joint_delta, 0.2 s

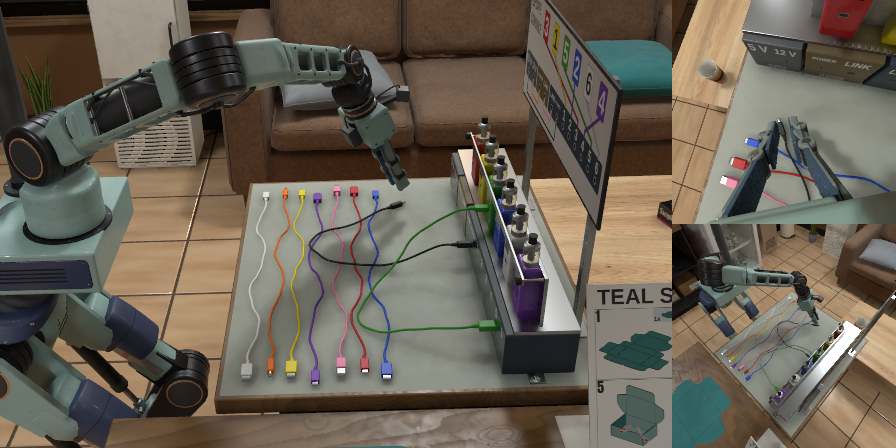R joints -151 -61 -107 100 -80 50 42, 615 210 857, 38 20 -90, 48 -88 1, 18. Torso joints 271. Base. Camera 507 -1218 1623, -1 85 -52, 100 -1 -3

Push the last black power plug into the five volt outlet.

R487488484505479486513500 B500500500
